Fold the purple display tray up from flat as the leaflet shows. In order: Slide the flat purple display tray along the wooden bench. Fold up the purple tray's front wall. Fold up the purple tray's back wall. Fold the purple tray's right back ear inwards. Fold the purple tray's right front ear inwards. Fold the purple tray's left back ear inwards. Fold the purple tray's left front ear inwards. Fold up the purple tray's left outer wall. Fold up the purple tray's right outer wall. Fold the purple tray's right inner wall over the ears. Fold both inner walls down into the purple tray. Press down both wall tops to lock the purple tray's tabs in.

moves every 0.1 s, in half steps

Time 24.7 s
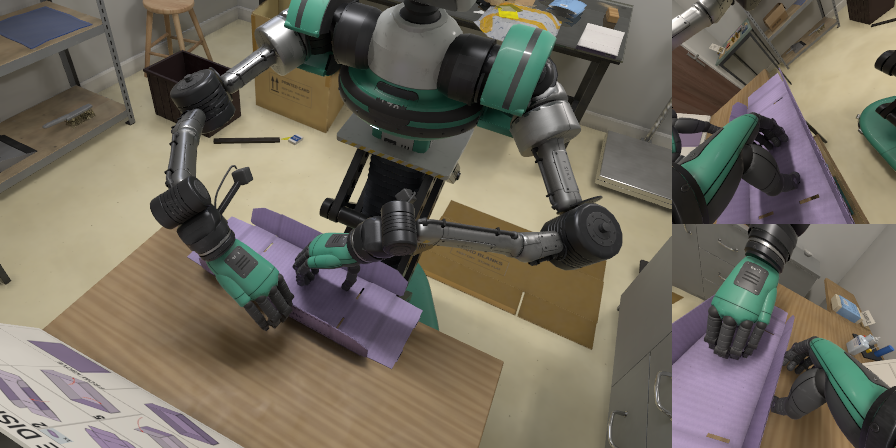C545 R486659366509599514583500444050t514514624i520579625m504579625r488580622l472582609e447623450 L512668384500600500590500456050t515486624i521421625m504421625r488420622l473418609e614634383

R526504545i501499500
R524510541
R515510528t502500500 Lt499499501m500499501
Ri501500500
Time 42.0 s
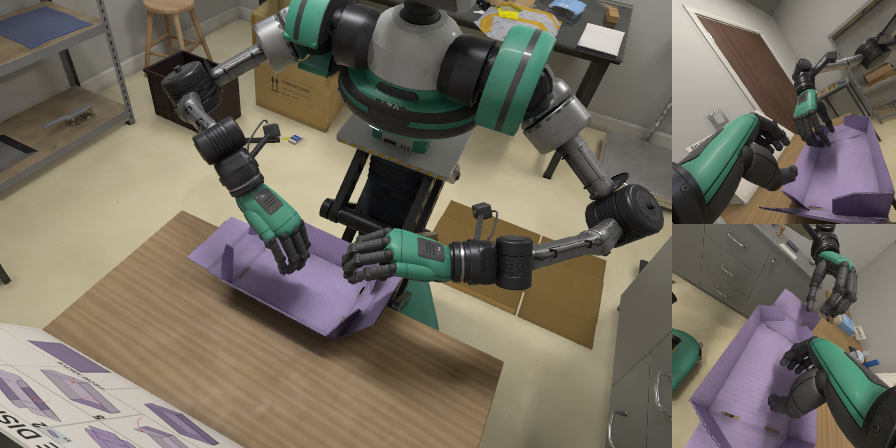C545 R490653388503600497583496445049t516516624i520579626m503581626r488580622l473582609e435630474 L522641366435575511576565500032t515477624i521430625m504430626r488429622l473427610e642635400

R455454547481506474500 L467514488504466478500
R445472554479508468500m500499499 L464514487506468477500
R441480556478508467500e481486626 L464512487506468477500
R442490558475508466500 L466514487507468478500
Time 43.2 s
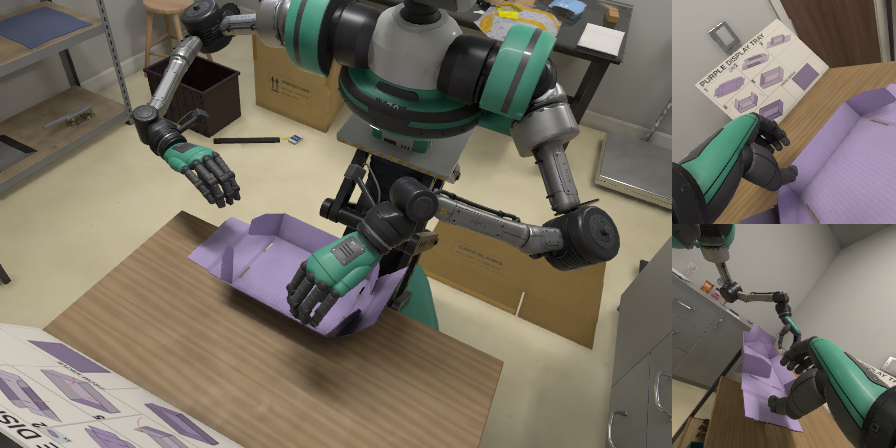C545 R460654418554569452553428455050t515514624i520579625m504579625r488580622l473582609e436622529 L503650357478597492576522560032t515477624i521430625m504430626r488429622l473427610e612636384

R475532529491500487500e530556514 L463518486506470477500
R491512509 L470512486505474479500
L485506492503484489500
hold
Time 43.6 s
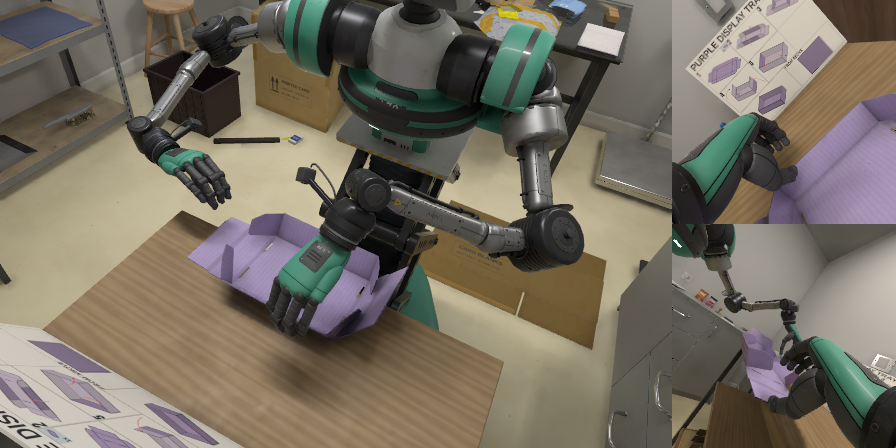C545 R457658421558564449548423458050t515514624i520579625m504579625r488580622l473582609e439629530 L497653355493600493567510574032t515477624i521430625m504430626r488429622l473427610e598636381

hold
hold
hold
R502520499t500502500i501499500m500499500r500498500l500499500e510522497 L507532512
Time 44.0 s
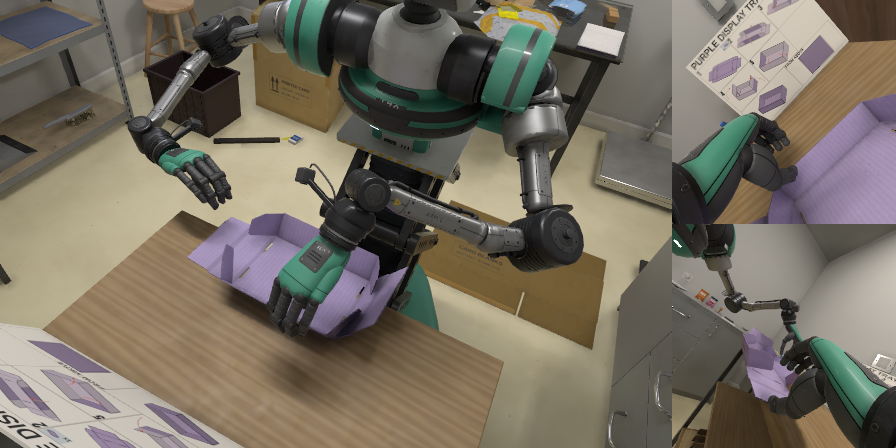C545 R457658421558564449549423458050t515514624i520579625m504579625r488580622l473582609e439629530 L497653355493599493567510574032t515477624i521430625m504430626r488429622l473427610e598636381

R505540497t500505500i501496500m500496500r500495500l500495500e519544492 L512564523
R514554492r500495500e530564489 L514574526
R524552485t500505500i500495500m500496500r500495500l500495500e537568485 L513558520
R538530478t500504500i500496500m500496500r500495500l500495500e534558484 L508542511
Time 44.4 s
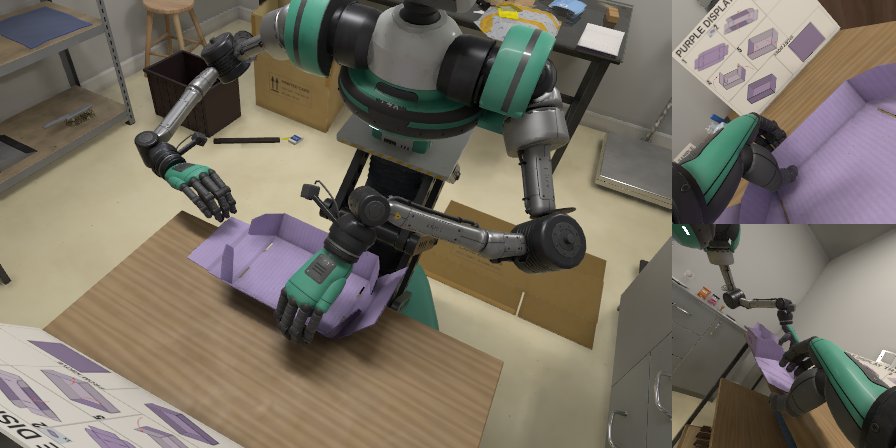C545 R459667420558564449549423459041t515519624i521575625m504575625r488575622l472577609e445640528 L500666359493599493567510574032t515477624i521430625m504430626r488429622l473427610e603641385

R545504474t500504500i500496500m500496500 L504530507
R537472476t500499500i500501500m500501500 L502518504499500498500
R522450477t501510498i499496500m500498500
R511446465t502522494i499490498m500495499r500497500l500496500 Lt501503501
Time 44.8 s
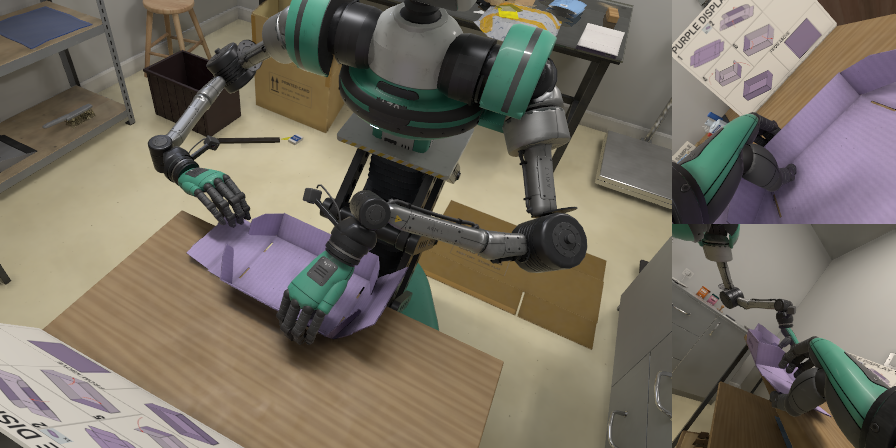C545 R467663415557564449549423459035t515522624i521573625m504573625r488571622l472573609e447644526 L500668360493599492567511574029t514474624i521430625m504430626r488429622l473427610e604642385

R509452450t503532489i499483496m500491498
R509456441t502522492i500488497 L501514497500500500500t501504501
R513458443t498481505i501508502m500503501r500502500l500503500 Lt501505501
R519458458t497470508i501513504m500505502e484494470
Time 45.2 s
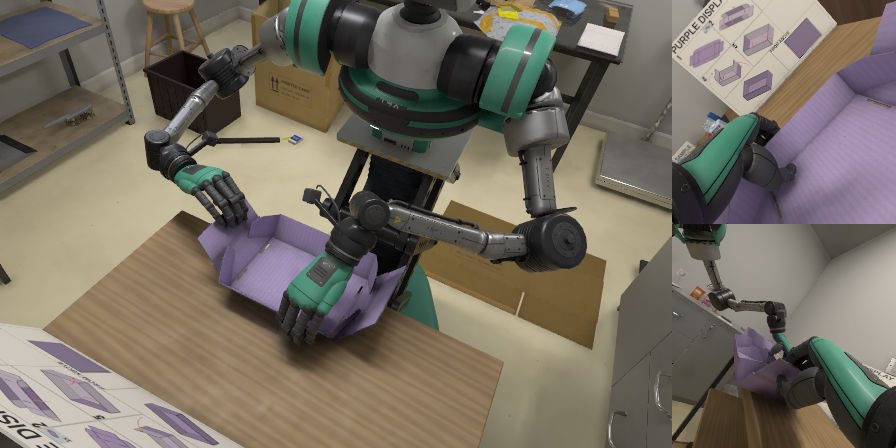C545 R469654405558564449549423458005t517542619i521560623m504566623r488569622l473571609e443644518 L500668360493599492567511573029t514473623i521429625m504430626r488429622l473427610e604642385

R528460472t497469506 Lt502506502
R535466477t498482502i500503501 Lt502507502
R543474475
R547484473t500499500 Lt502508502
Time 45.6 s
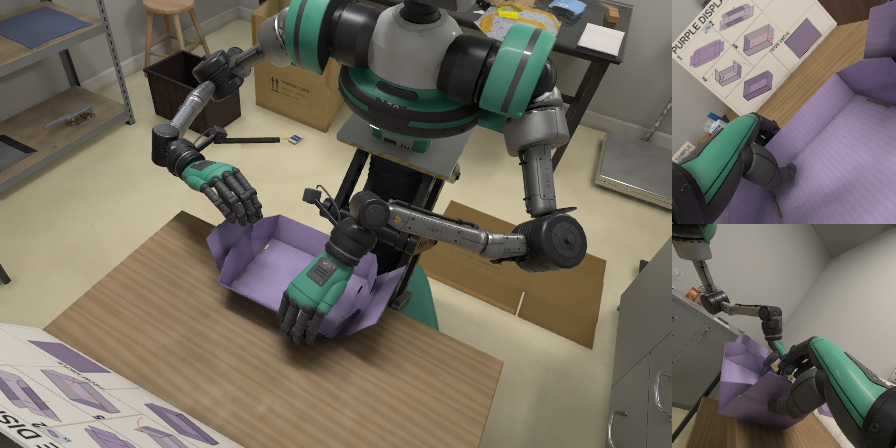C545 R476647400557564449549423458045t513510625i521571626m504570625r488571622l472573609e441644514 L500668360493599492567511573029t515473624i521429625m504430626r488429622l473427610e604642385

R537492476t501504500 Lt502509502
R488498504500498500500t501507499 Lt502510502
R434502533501494502500t501509499e490480519
R402502545505482504500t501510499e479470507 L501516502t501511501
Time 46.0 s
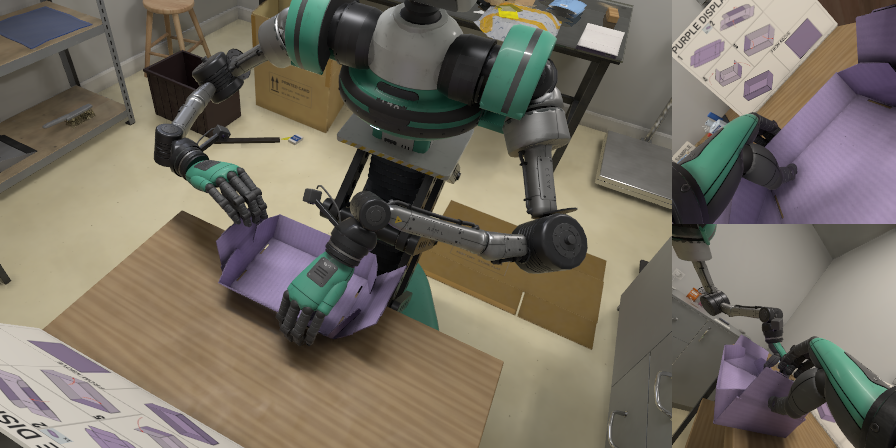C545 R475646400558565450550424459040t514515625i521571626m504570625r488571622l472573609e441643513 L500668360492599492567511573029t515474624i521430625m504430626r488429622l473427610e604642385

R398496543507472510500t501508499e474470477
R407496538509476513500e475468479 L501514502504500495500
R422500537509486513500e481468494 L503510501509500491500t502512501
R451504526506494508500t500501500e488480502 L501504502510500490500
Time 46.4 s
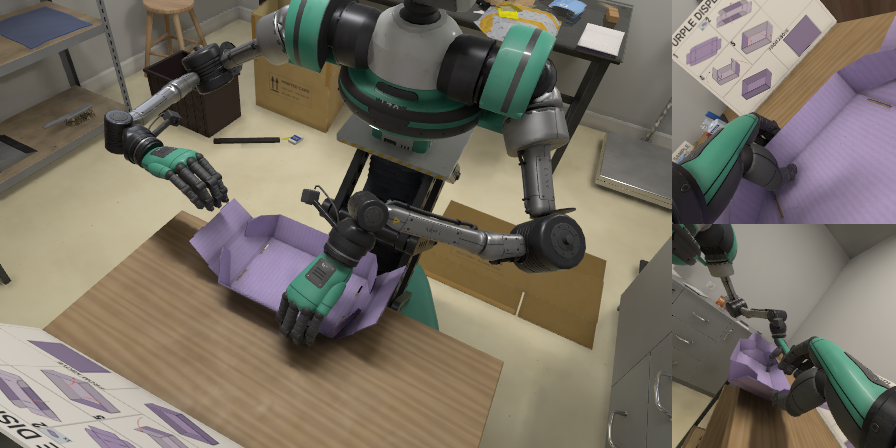C545 R456647409559572463561430463032t515523624i521571626m504570625r488571622l472573609e436637511 L500668360495600495567507574030t516475624i521430625m504430626r488429622l473427610e602641385

L500500504510500490500t501512502
hold
hold
Lt499495499
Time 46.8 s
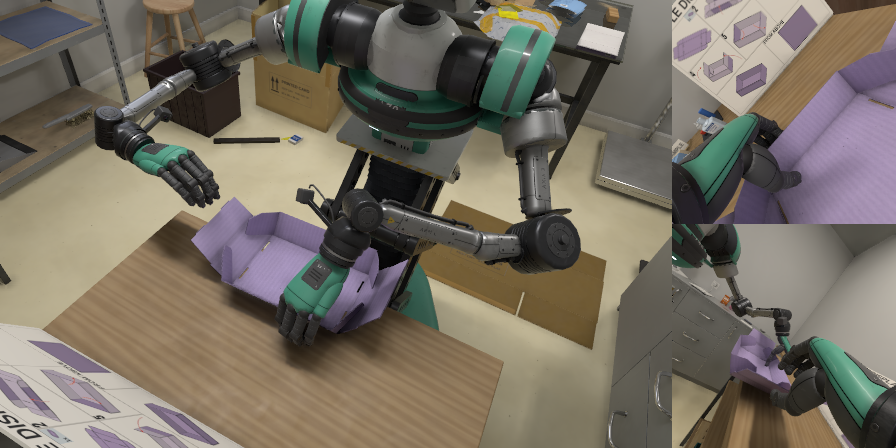C545 R454647410558573464563432463032t515523624i521571626m504570625r488571622l472573609e435636511 L500668360500600500567500574041t517486626i521430625m504430626r488429622l473427610e600641384

Lt498492499
Lt498491499
Lt499495499
hold
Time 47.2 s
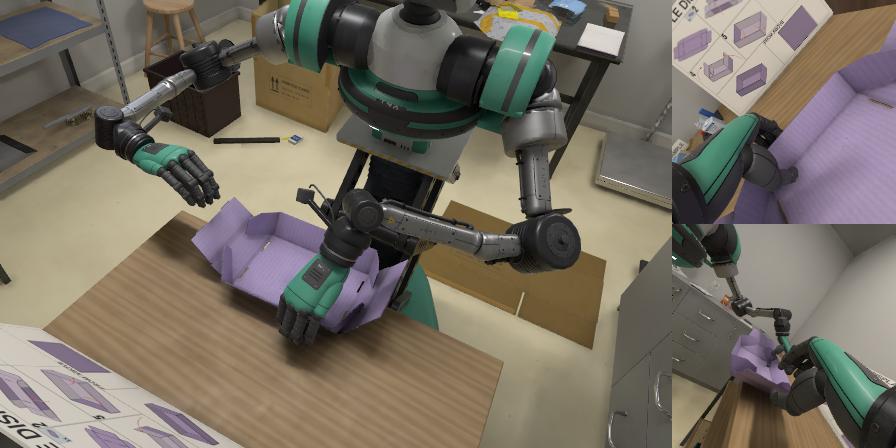C545 R454647410558573464563432463032t515523624i521571626m504570625r488571622l472573609e435636511 L500668360500600500567500574032t515477625i521430625m504430626r488429622l473427610e600641384

L501498502
hold
hold
hold
L502500504502496499500t500496500i500504500m500506499r500505500l500504500
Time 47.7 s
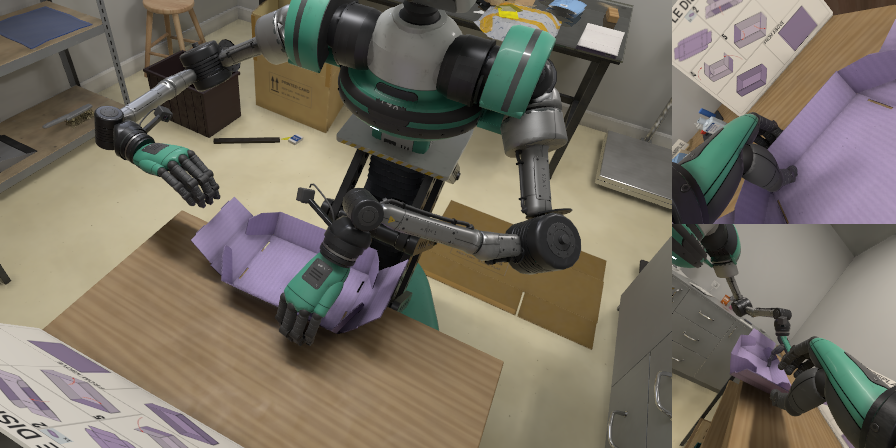C545 R454647410558573464563432463032t515523624i521571626m504570625r488571622l472573609e435636511 L500668361500600500567500574032t515477624i521430625m504430626r488429622l473428610e600641384

L506500506502492499500
L506500508500490500500t500496500m500505500r500505500l500505500
L505500509498492501500t500496500i500504500m500504500r500505500l500505500
L504500507500496500500t500496500m500504500r500505500l500506500
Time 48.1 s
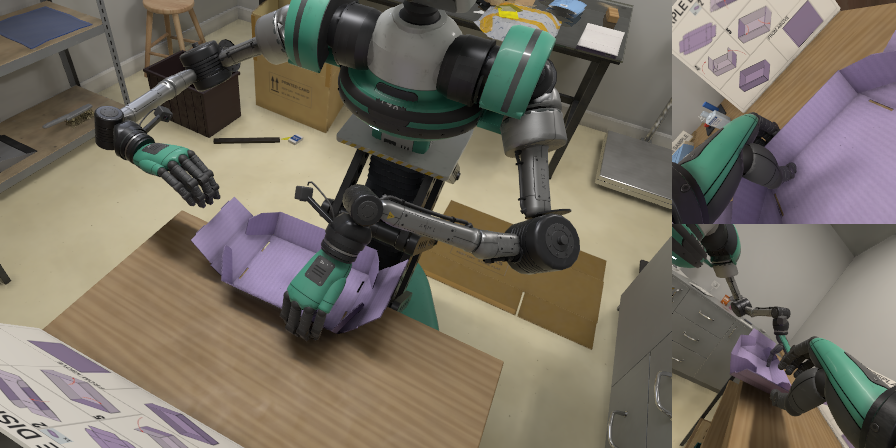C545 R454647410558573464563432463032t515523624i521571626m504570625r488571622l472573609e435636511 L501668362500600500563500578022t515472624i521434625m504436625r488435622l472433610e600641385

Lt500496500i500504500m500505500r500505500l500506500
Lt500496500i500504500m500504500r500505500l500506500
Lt500496500i500504500m500504500r500505500l500506500
Lt500496500i500504500m500505500r500505500l500506500
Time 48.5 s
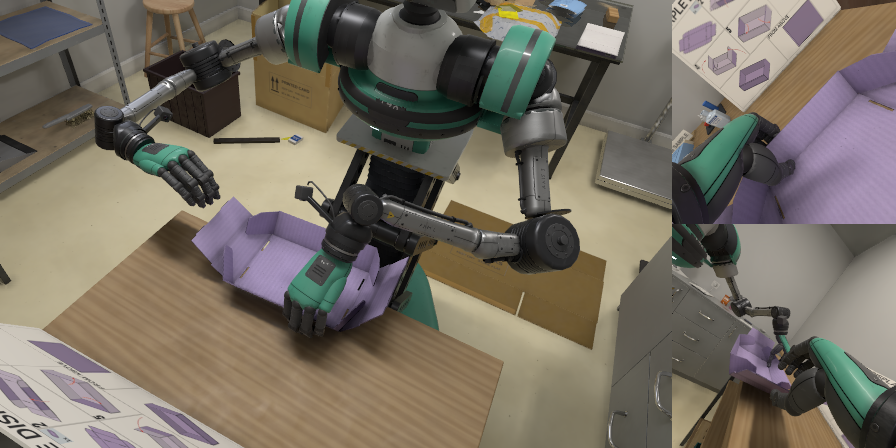C545 R454647410558573464563432463032t515523624i521571626m504570625r488571622l472573609e435636511 L502668362500600500563500578011t515467624i521439625m504442625r488442622l472442610e600641385

Lt500496500i500504500m500505500r500506500l500506500
Lt500496500i500504500m500505500r500506500
L500500500498498501500t500501500i500504500m500505500
L501500502489498508500t500493498i500502499m500501499r500502500
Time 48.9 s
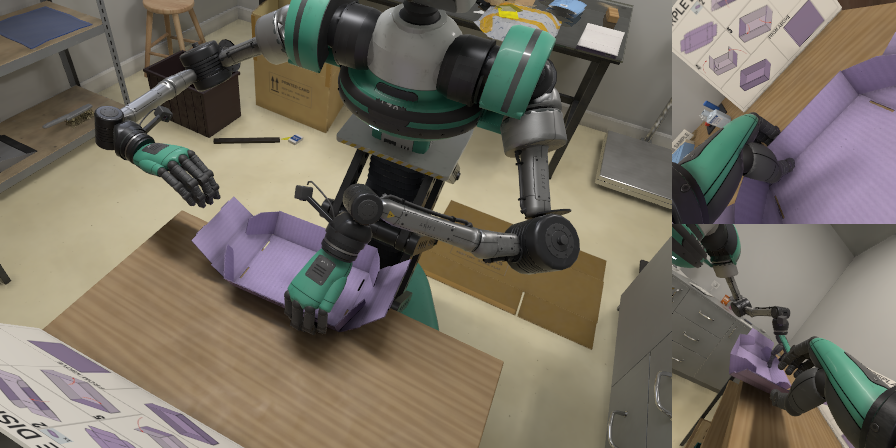C545 R454647410558573464563432463032t515523624i521571626m504570625r488571622l472573609e435636511 L502668362500600500562500578004t515465625i521443625m504447625r488448622l472446610e600641385

L503500505481498515500t501485494i499505497m500501498
L506500506475498518500t502478491i499507496m500502497
L506500506475496520500t502483493i499508497
L506502506475496520500t502486495i500509497m501505498
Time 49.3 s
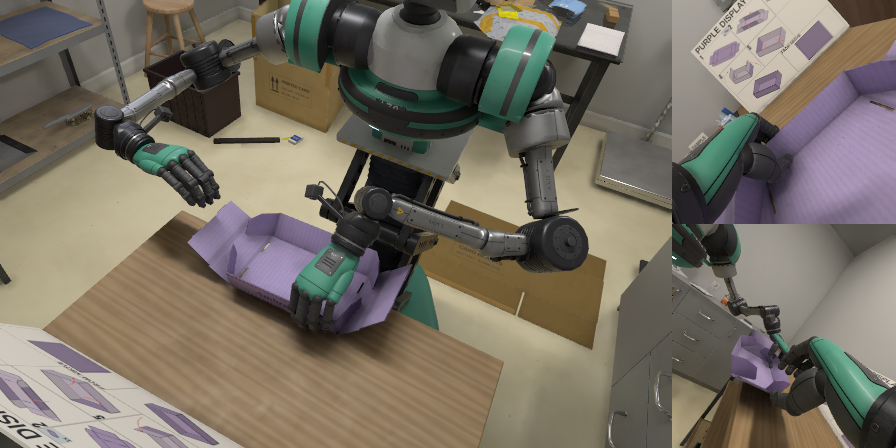C545 R454647410558573464563432463032t515523624i521571626m504570625r488571622l472573609e435636511 L502668363486597482559523578000t515458622i520444624m504447624r488448622l472447610e606644387

L504502507475498520500t502487495m501506498
L503502505472498519500e530510518
L503502505474498519500i499510497r500501500l500501499
L502502504484498513500
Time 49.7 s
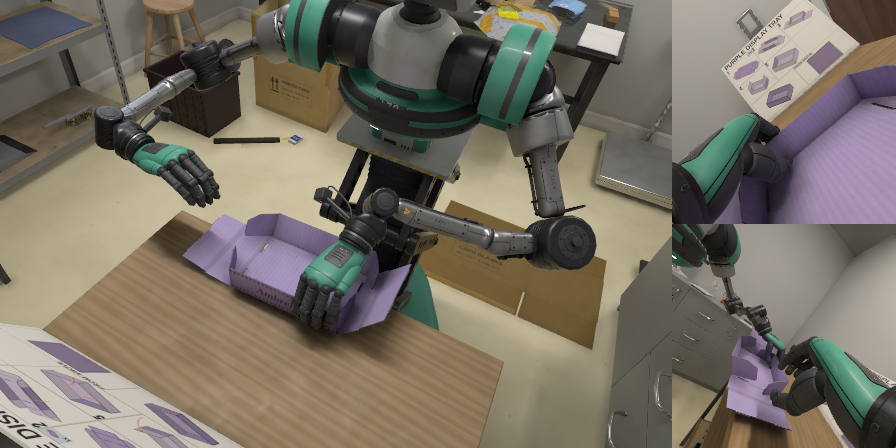C545 R454647410558573464563432463032t515523624i521571626m504570625r488571622l472573609e435636511 L502668363475590465553543573000t515458622i521445625m504448624r488449622l472447609e612646391

hold
hold
hold
hold
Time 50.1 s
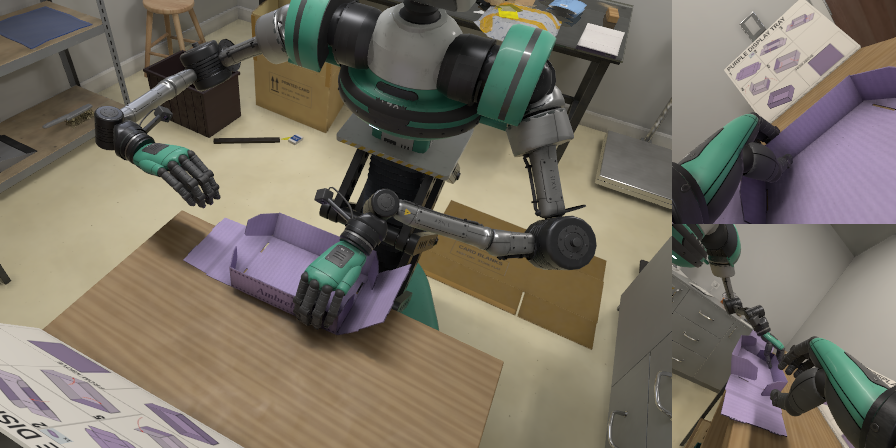C545 R454647410558573464563432463032t515523624i521571626m504570625r488571622l472573609e435636511 L502668363474590465553544573000t515458622i521445625m504448624r487449622l472447609e613647392

R503508510499504498500 L502500499498504501500
R506516520498508496500 L502500499498508501500m500506497r500501499l501501500
R508522528497510495500 L502498499498510501500
R508522528494510494500e519512540 L499498498502508499500
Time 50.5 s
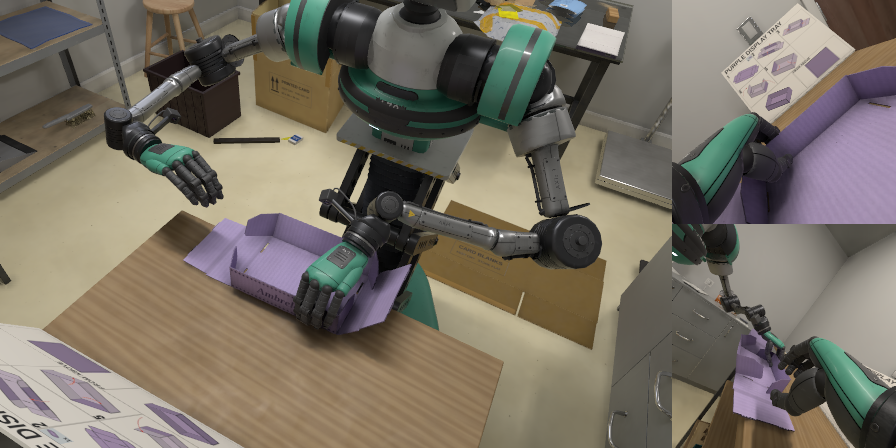C545 R455650414558571460559429460032t515523624i521571626m504570625r488571622l472573609e437635517 L502668363472590466556544570000t515458622i521445625m504448624r488450621l473448609e615646391

R509522525496508493500e528524535 L498500496510506493500
R509522525497508495500e527524533 L496500493518504483500
R507522526497510495500e524514537 L495498491524502481500
R507524526497510495500e524510537 L494498494525502480500
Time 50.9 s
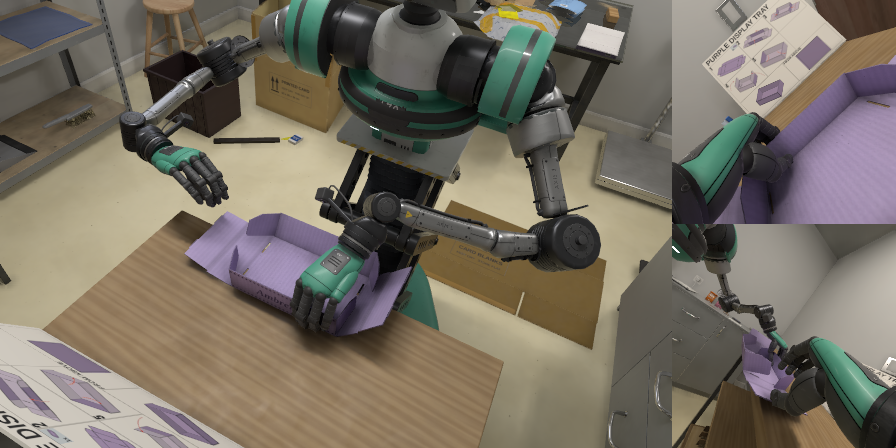C545 R456655419558567454553426459032t515523624i521571626m504570625r488571622l472573609e442639525 L502668362482596479562528573000t516458623i521445625m504448624r488450621l473448609e612644388

R509522525494508494500e525508534 L496496493524502478500
R508522523495508496500e525510530 L496496493524502481500
R506514515498506496500 L498498496516500487500
L498498501506500494500t500486495i500510496m501506497
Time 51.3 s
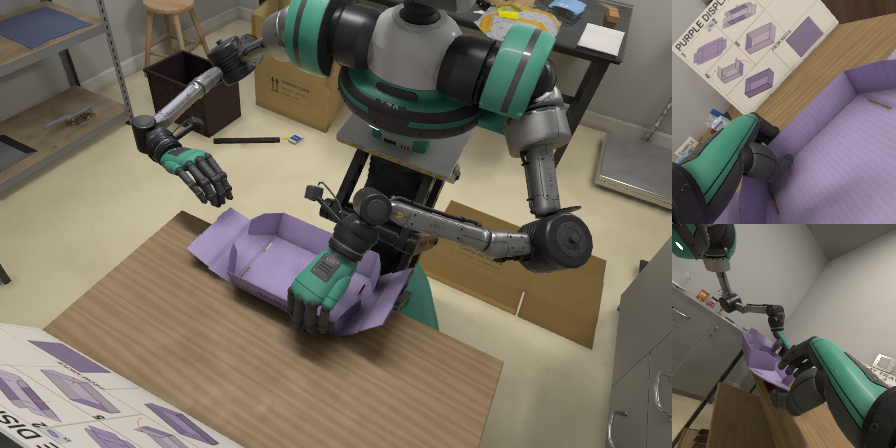C545 R458658422558564449549423458032t515523624i521571626m504570625r488571622l472573609e447641531 L501668362493599492565510575000t516459623i521445625m504448624r487450621l473448609e605641385

R501500502 L500500500
hold
Lt500489496i499507497m500505498
Lt500496499i499502499m500502499
L499498498t500501500i500499500m500499500
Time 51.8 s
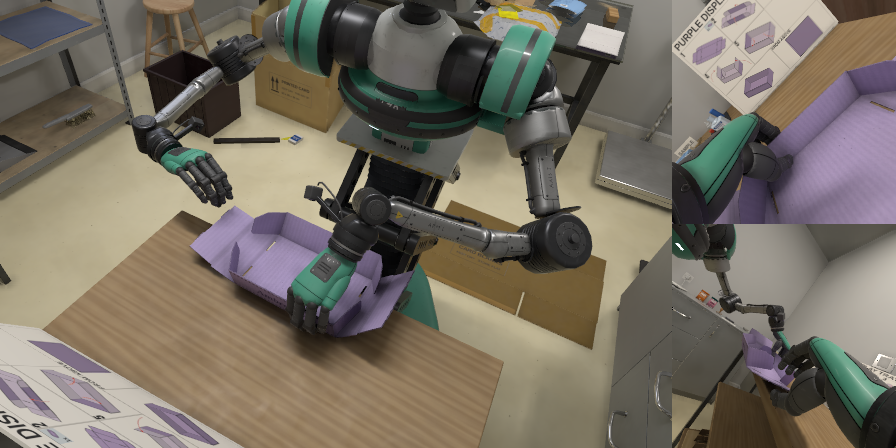C545 R458658422558564450549423458032t515523624i521571626m504570625r488571622l472573609e447641531 L501668362493599492565510575000t515460623i521445625m504448625r487449621l473448609e605641385

Li500499500r500499500l500498500
L499498498t500502499i500498500m500498499r500498500l500497500
L499500498t500502500i500498500m500498500r500497500l500496500
Lt500506500i500494500m500492500r500492500l500494500
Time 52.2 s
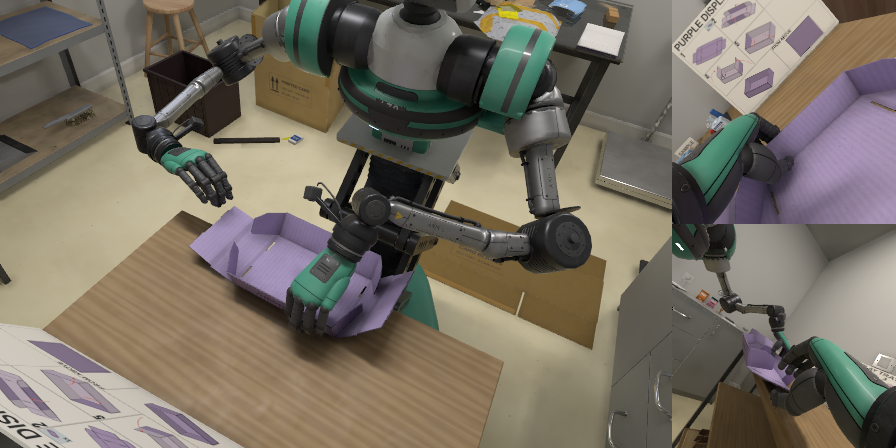C545 R458658422558564450549423458032t515523624i521571626m504570625r488571622l472573609e447641531 L501668361493599492565510575003t516462623i521442625m504445624r487447621l473444609e605640385

Lt500513501i500489501m500487501r500487500l500489500
R501502497 Lt500518501i500484500m500486500r500484500l499482501
R504518482500496500500 Li500489500m500487501l500488501
R511532465 L502500499i500494500r500489500l500489500
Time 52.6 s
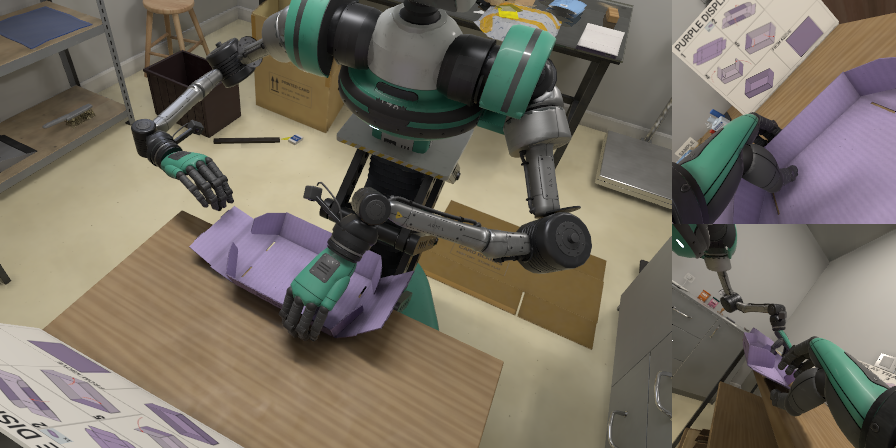C545 R458660420559564451549423459032t515523624i521571626m504570625r488571622l472573609e447642529 L501668362493599492565511575035t516478624i521427625m504429625r487430621l473428610e605640385

R528526458500496500500 L501508497t499505500
R542508460 L502514499t499505500i500499500r500496500
R541482458e494506476 L503516501m500499500
R530464450 Lt499504501
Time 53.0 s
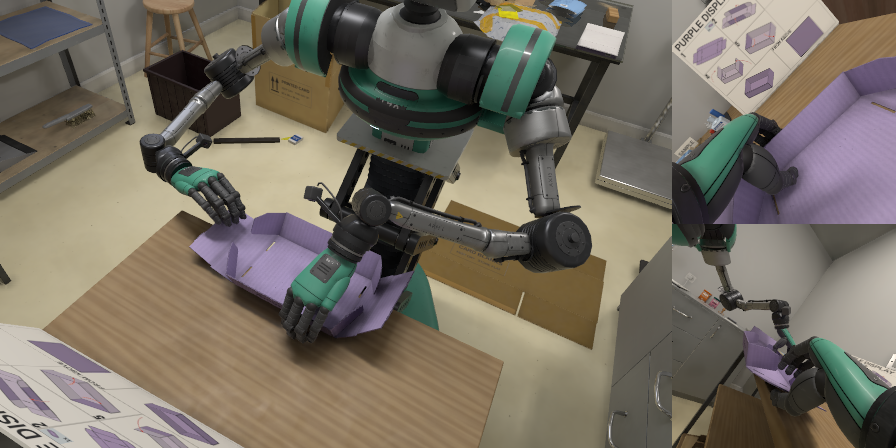C545 R465661413559564451550423460032t515523624i521571626m504570625r488571622l472573609e446646522 L501668361493599492565511575038t516479623i521426625m504426626r487425621l473423609e605641385

R521456446
R522456448
R528458458 Lt499506501
R534462471
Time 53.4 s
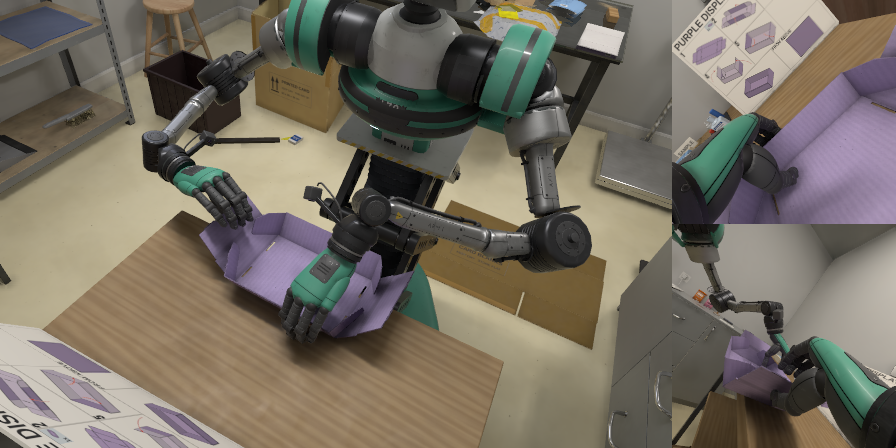C545 R470653403559564451550424459032t515523624i521571626m504570625r488571622l472573609e443646515 L501668361493599492565510575039t516479624i521426625m504426626r487425621l473423609e605640385

R540468477 Lt498506502
R546476476e496500484
R547484473e497502481
R549494472e499506478 Lt498507501
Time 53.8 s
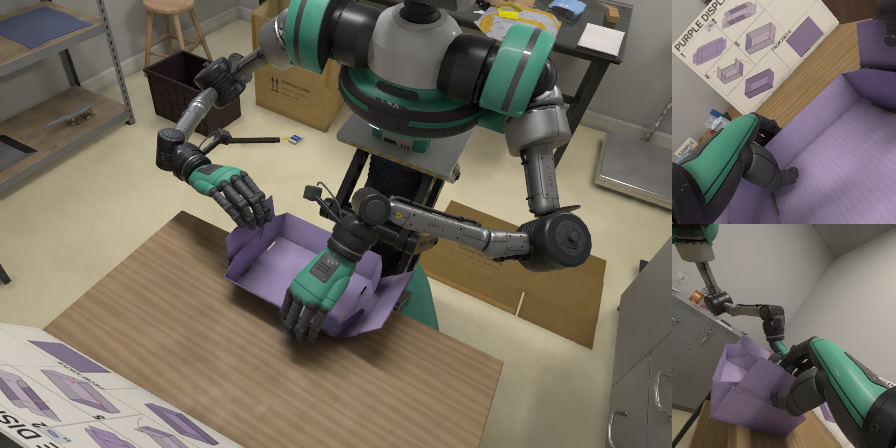C545 R479648398559564451550424459033t515522624i521571626m504570625r488571622l472573609e443646511 L501668361493599492565510575038t515479625i521426625m504426626r487425621l473423609e605640385

R549502472t500502500 L502518499
R547508473 Lt498508500
R532508483
R507502496t501504500
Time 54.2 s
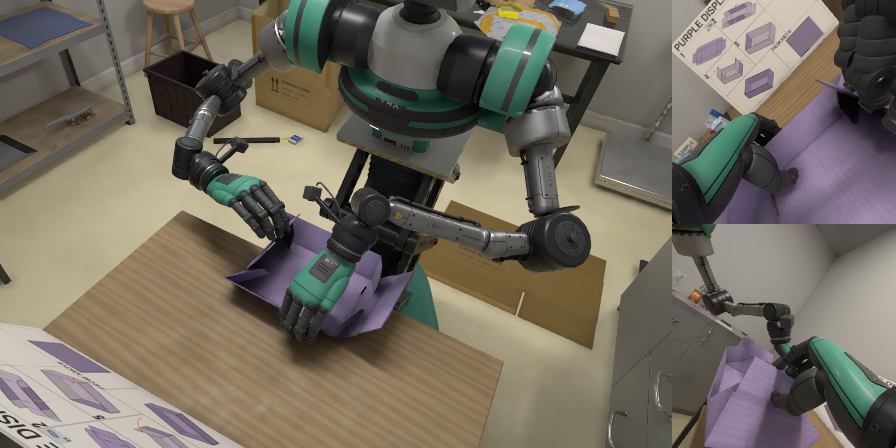C545 R487648394559564451550423459033t514522624i521571626m504570625r488571622l472573609e444649507 L501668361493599492565510575039t515480624i521426625m504426626r487425621l473423609e604640385

R466490516
R429482533 Lt499508501
R405484544501492502500e481470524
R397492546503482505500t500499500e475466504 L503516501
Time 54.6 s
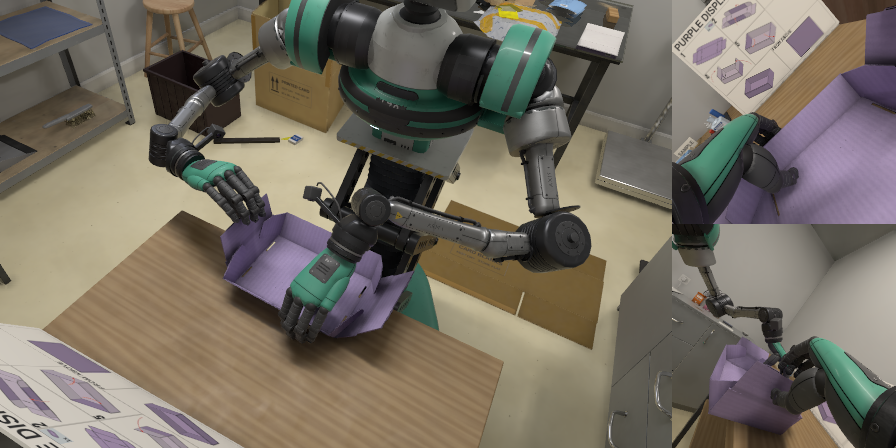C545 R473646401560565453552424461030t515525624i521571626m504570625r488571622l472573609e442645511 L501668361493599492565510575039t515480624i521426625m504426626r487425621l473423609e604640385

R394494543507476510500 L503514501504500495500t498508501
R397496541509474513500 L502510499509500491500
R420498533508482511500t500499500 L502506499510500490500t498509501
R449500523506492508500 L503500501509500491500
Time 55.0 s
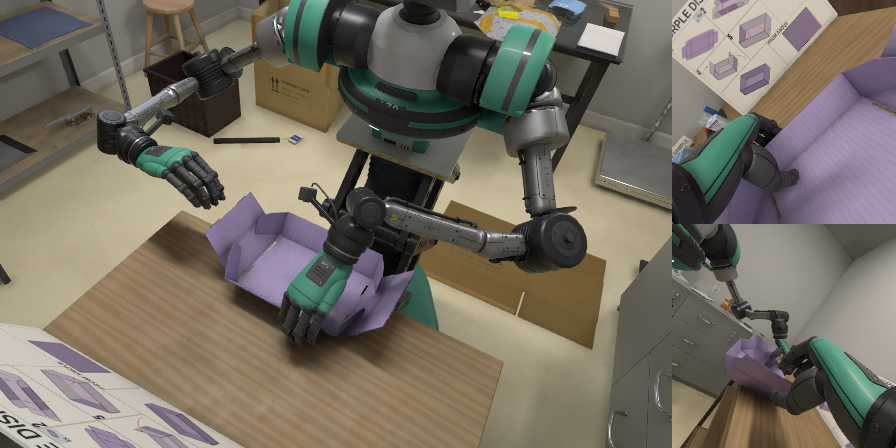C545 R455646409560572465562430465032t515524624i521571626m504570625r488571622l472573609e437639508 L501668361499600498565502576043t514483625i521426625m504426626r487425621l473423609e602640384

R477500512 L504500503506500494500
R492498506502500504500 L501498502t500502500
Lt501495499
Lt501493499
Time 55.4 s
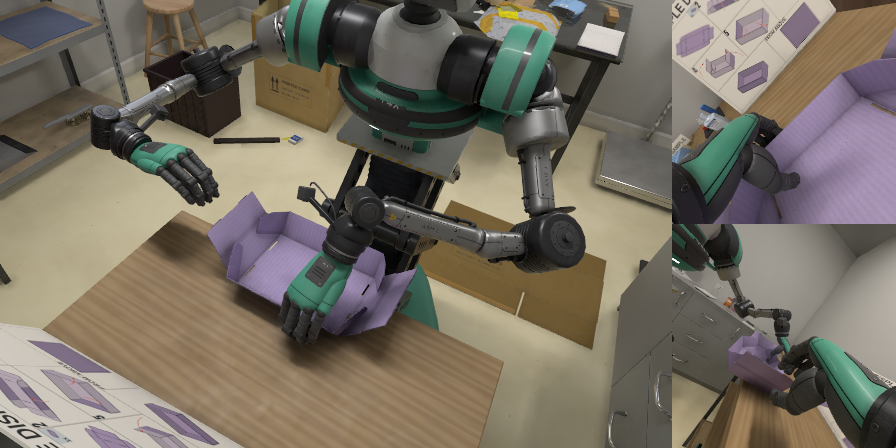C545 R453646410559573466564432464032t515523624i521571626m504570625r488571622l472573609e436638509 L502668362500600500565500576044t514485625i521426625m504426626r487425621l473423609e601639383

Lt501496499i500502500m500503499r500503500l499502500
L503500501t501494500i500504500m500506500r500505500l499504500
R500500500 L506500503500502500500i500504500r500505500
L506500503t500495500i500504500m500505500r500505500l500505500
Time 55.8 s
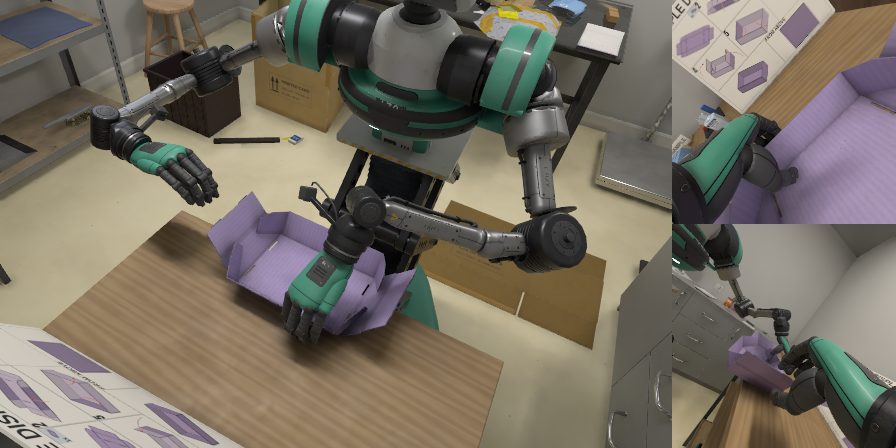C545 R453646410559573466564432464032t515523624i521571626m504570625r488571622l472573609e436638509 L502668362500600500566500575034t515479624i521429625m504430625r487429621l472427609e602639384

L505500504500504500500t500495500i500504500m500505500r500505500l500505500
Lt500495500i500504500m500505500r500505500l500505500
Lt500496500i500504500m500505500r500505500l500505500
Lt500495500i500504500m500505500r500505500l500506500
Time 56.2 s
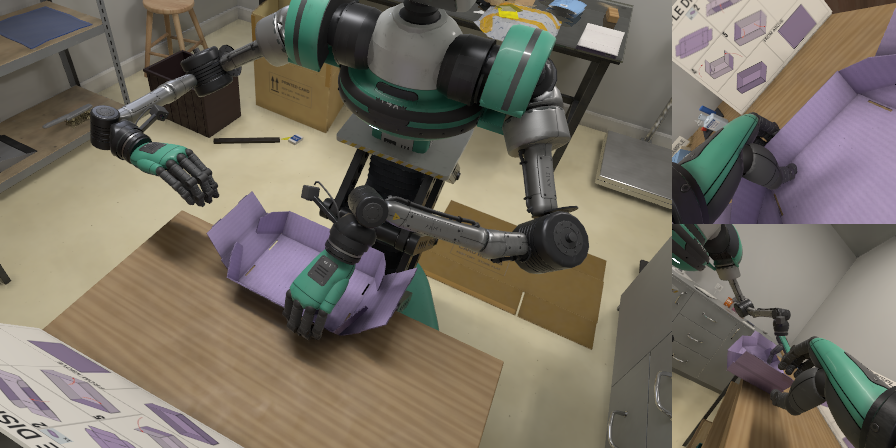C545 R453646410559573466564432464032t515523624i521571626m504570625r488571622l472573609e436638509 L502668362500600500567500574023t515473624i521434625m504437625r487436622l472433609e603639384

Lt500495500i500504500m500505500r500505500l500506500
Lt500495500i500505500m500505500r500505500l500506500
Lt500495500i500505500m500505500r500505500l500506500
Lt500495500i500505500m500505500r500505500l500506500
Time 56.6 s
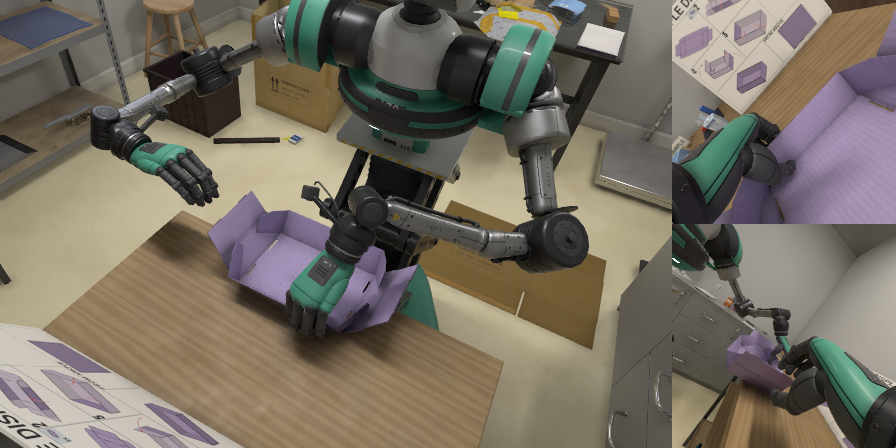C545 R453646410559573466564432464032t515523624i521571626m504570625r488571622l472573609e436638509 L502668362500600500567500574011t515467625i521440625m504443626r487442622l472441609e603639384

Lt500495500i500505500m500505500r500505500l500506500
Lt500497500i500505500m500506500r500505500l500505500
Lt500495498i500502499m500501499r500504500
Lt501488496i500504498m500501498
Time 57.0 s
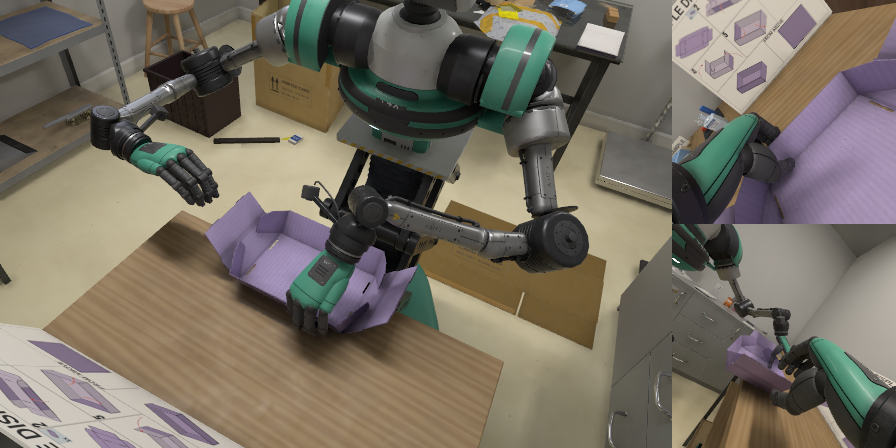C545 R453646410559573466564432464032t515523624i521571626m504570625r488571622l472573609e436638509 L502668362500600500567500574002t515463624i521444625m504448625r487448622l472447609e603639384

L502500499498500501500t502481492i499507496m500502497
L503500501490498507500t502482493i499508497m500504498
L504500503482496517500t501485494i499509497m500505498r500501500
L504502503476496522500t501487495
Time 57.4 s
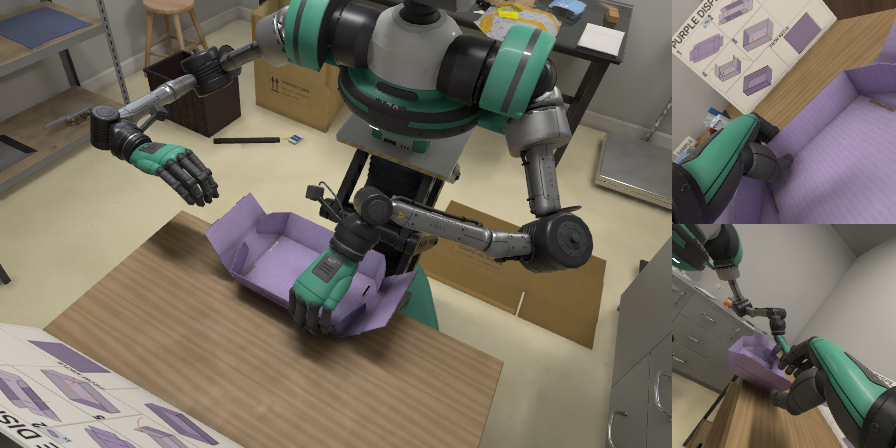C545 R453646410559573466564432464032t515523624i521571626m504570625r488571622l472573609e436638509 L503668362495600494566508575000t516458622i520445624m504448624r487449622l472447609e605640385

L504500503474498523500i500510496m500506497l500501500
L502500504475498520500t501486494r500501500e535510515
L501502502475498520500
L501502502476498522500
